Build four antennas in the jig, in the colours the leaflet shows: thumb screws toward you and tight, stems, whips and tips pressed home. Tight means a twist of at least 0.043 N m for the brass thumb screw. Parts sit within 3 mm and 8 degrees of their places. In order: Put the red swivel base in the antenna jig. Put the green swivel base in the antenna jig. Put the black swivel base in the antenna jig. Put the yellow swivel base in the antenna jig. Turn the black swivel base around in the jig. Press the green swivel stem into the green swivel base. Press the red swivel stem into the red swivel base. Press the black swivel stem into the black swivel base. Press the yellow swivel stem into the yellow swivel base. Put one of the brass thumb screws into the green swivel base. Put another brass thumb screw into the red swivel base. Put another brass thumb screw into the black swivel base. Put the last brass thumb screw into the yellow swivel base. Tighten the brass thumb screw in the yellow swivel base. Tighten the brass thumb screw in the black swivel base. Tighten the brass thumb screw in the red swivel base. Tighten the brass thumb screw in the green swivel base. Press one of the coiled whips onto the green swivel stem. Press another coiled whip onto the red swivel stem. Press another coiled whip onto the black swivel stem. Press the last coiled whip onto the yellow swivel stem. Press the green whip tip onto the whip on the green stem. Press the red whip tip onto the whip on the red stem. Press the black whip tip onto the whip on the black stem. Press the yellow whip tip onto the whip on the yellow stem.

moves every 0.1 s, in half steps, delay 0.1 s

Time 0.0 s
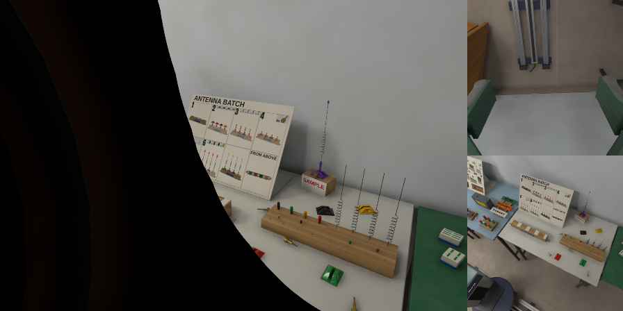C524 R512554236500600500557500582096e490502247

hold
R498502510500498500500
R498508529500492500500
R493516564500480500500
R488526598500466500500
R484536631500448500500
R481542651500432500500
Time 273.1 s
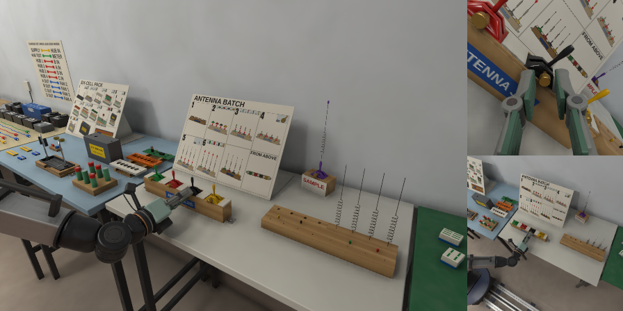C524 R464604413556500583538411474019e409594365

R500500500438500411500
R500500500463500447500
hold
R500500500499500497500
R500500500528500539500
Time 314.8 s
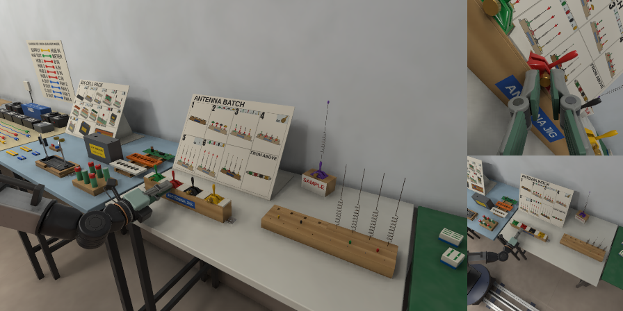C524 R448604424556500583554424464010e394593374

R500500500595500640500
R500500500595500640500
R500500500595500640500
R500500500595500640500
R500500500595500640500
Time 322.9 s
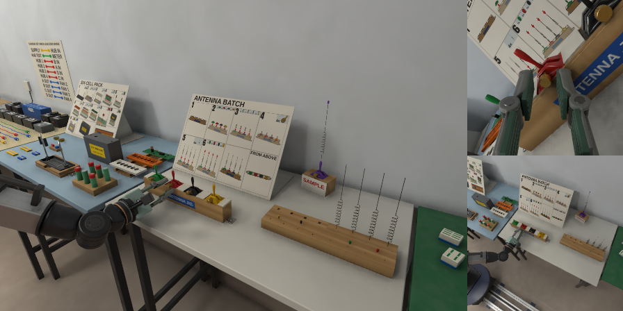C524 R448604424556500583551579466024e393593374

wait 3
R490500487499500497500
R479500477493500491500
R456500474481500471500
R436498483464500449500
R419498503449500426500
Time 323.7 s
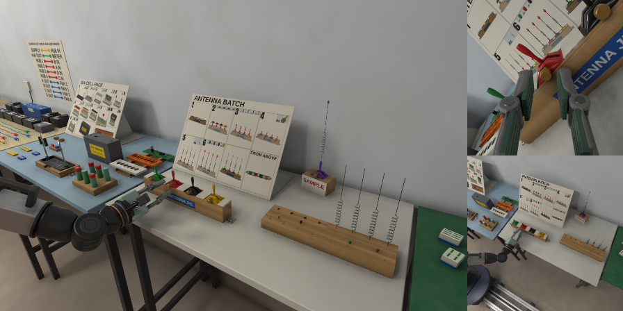C524 R444604421556500583557573462023e389593371

R415496520439500414500
R422498536440500412500
R437498546445500421500
R461498549458498438500
R485500544471498459500
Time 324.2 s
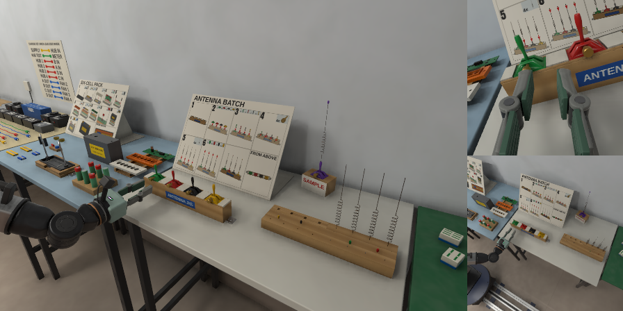C524 R429604426557500582581517444023e375591376

R498500532483498476500
hold
hold
hold
hold
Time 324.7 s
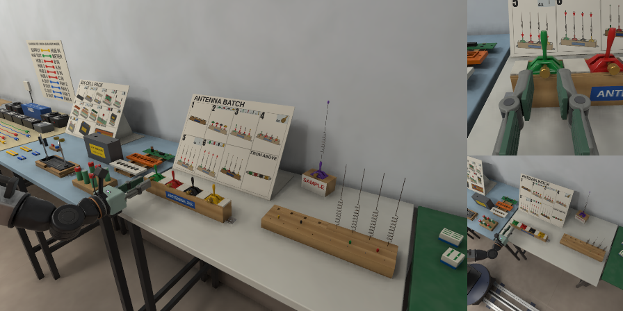C524 R428603431556500583583500444023e375591379

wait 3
R504502506478500468500
R508502512455502435500
R511502515436502406500
R511502517429500395500
R509502514427500390500
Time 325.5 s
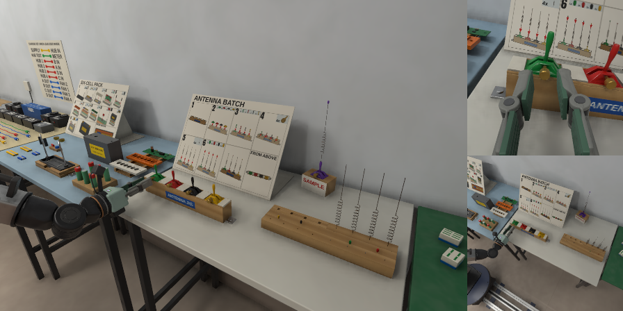C524 R429604432556500583576462448023e376591381

R508502512425500389500
R507502509423500388500
R505502509423500388500
R504502506423500388500
R502500505428500394484
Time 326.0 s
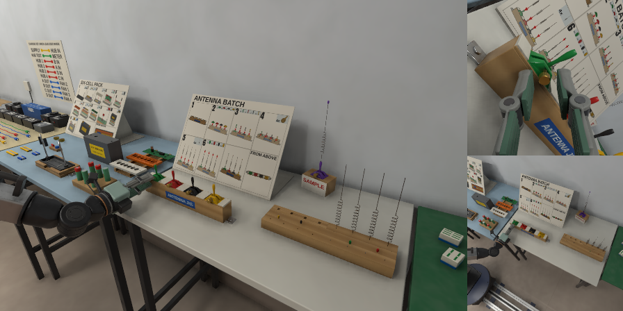C524 R431604434556500583531407479023e378592383

R501500503447500421500
R499500502469500453500
R500500500
hold
hold
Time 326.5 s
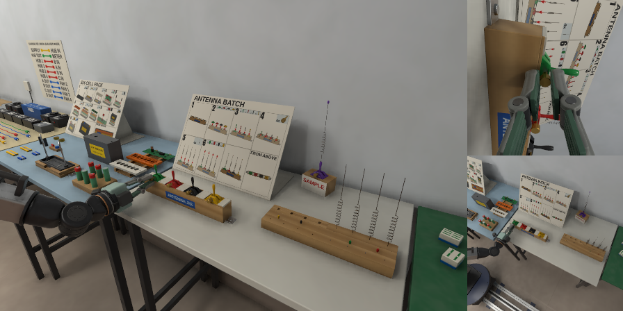C524 R431604435556499583482402512010e378592383

R500500500504500506496
R500500500527500541500
R500500500554500581500
R500500500578500614500
R500500500588500631500
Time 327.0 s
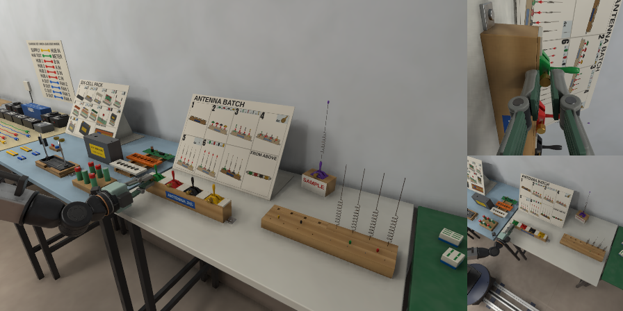C524 R431604435556500583505400496010e378592383

R500500500592500637500
R500500500594500638500
R500500500596500639500
R500500500595500640500
R500500500595500640500
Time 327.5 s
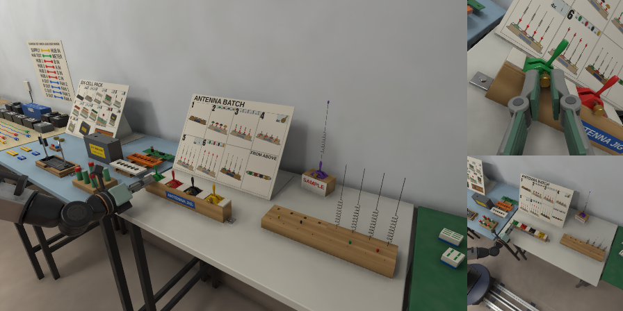C524 R431604435556500583575460448010e378592383

R500500500595500640500
R500500500595500640500
R500500500595500640500
R500500500596500639500
R500500500596500639500
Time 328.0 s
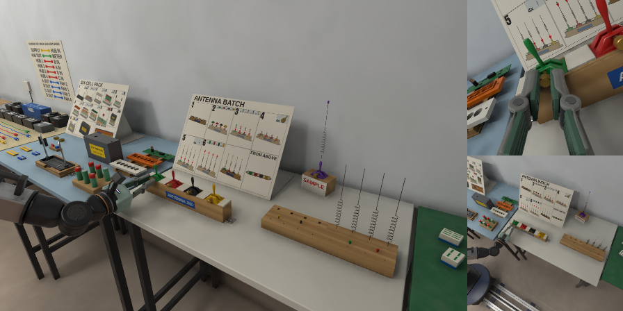C524 R431604435556500583563565457010e378592383

R500500500596500639500
R500500500590500632510
R500500500566500599509
R500500500539500558500
hold
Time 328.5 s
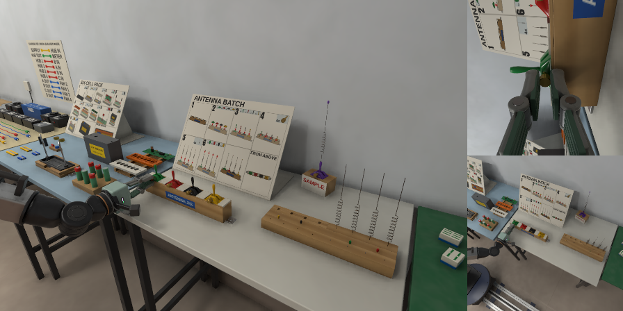C524 R431604435556500583493600505012e378592383

R500500500501500503500
R500500500474500462500
R500500500445500421500
R500500500422500386500
R500500500410500368500
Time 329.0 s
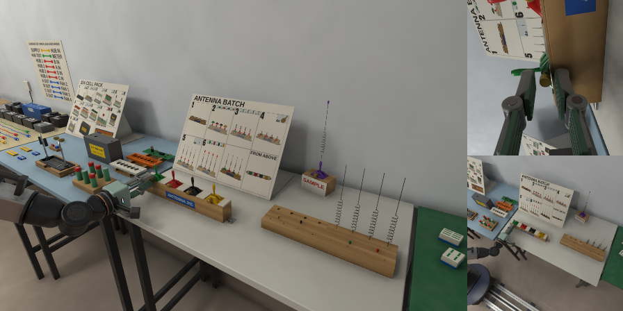C524 R431604435556500583497600502019e378592383

R500500500406500362500
R500500500404500361500
R500500500404500361500
R500500500404500361500
R500500500405498360500
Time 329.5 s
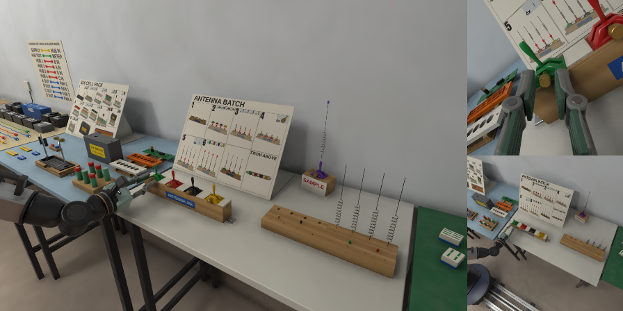C524 R431604435557500582571550451019e378592383

R500500500405498360500
R500500500407498360500
R500500500407500360500
R500500500407500360500
R500500500405500360500
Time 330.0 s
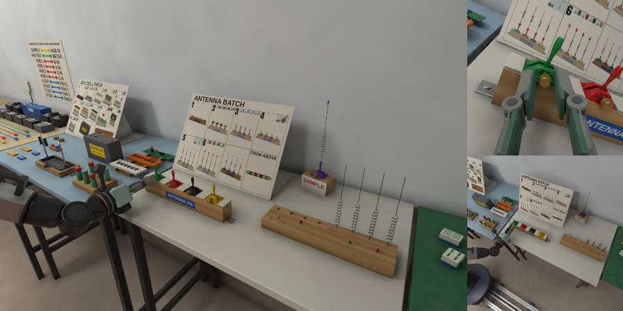C524 R431604435556500583563435457019e378592383

R500500500405500360500
R500500500408500367488
R500500500434500401500
R500500500461500442500
hold
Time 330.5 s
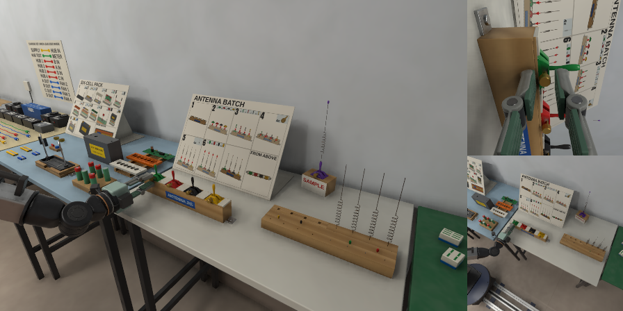C524 R431604435556500583488401508011e378592383

R500500500498500499500
R500500500526500538500
R500500500554500581496
R500500500578500614500
R500500500588500631500
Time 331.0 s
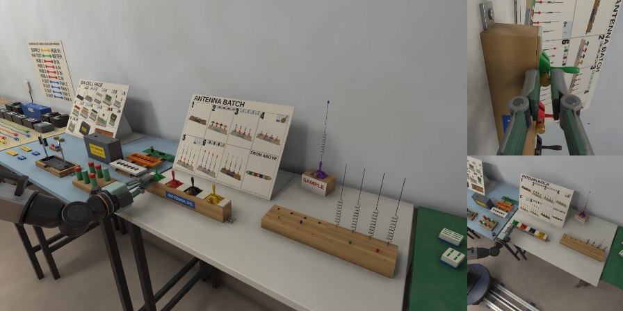C524 R431604435556500583505400496010e378592383

R500500500592500637500
R500500500593500640500
R499500502595500640500
R499500502595500640500
R499500502595502640500
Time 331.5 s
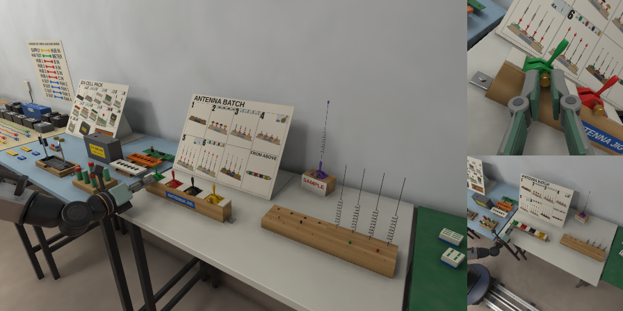C524 R431604435556500583572450452010e378592383

R500500500595500640500
R500500500595500640500
R500500500596500639500
R500500500596500639500
R500500500594500638500
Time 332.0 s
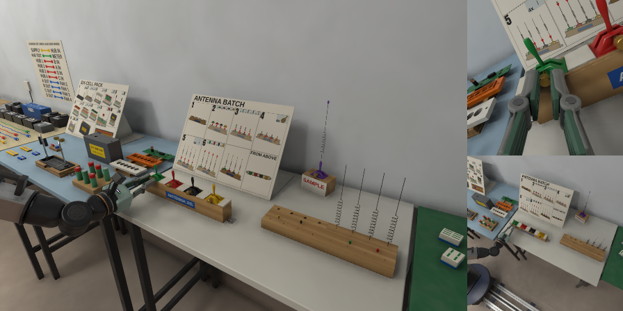C524 R431604435556500583568556454010e378592383

R500500500593500640500
R500500500589500634500
R500500500566500599500
R500500500541500559500
hold
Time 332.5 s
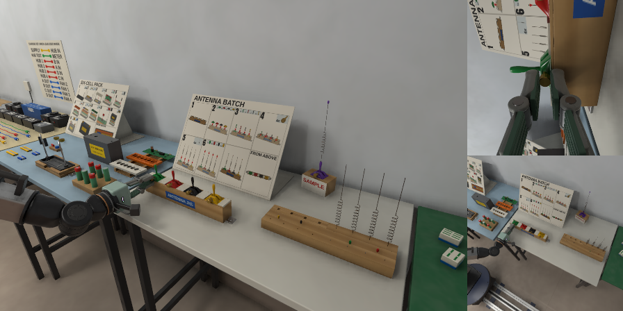C524 R431604435556500583488599508010e378592383

hold
R500500500501500503500
hold
hold
R500500500500500500510
R500500500500500500509
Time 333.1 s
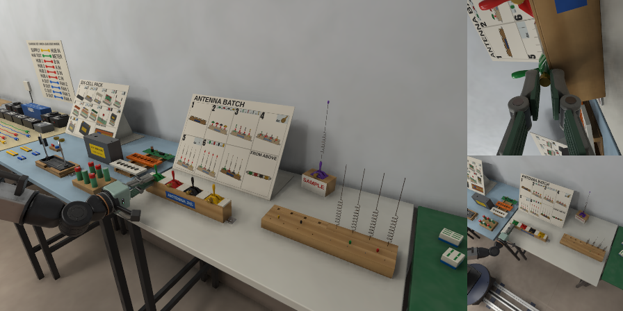C524 R431604435556500583481597513010e378592383

hold
hold
R500500500494500493500
R500500500471500459500
R500500500444500418500
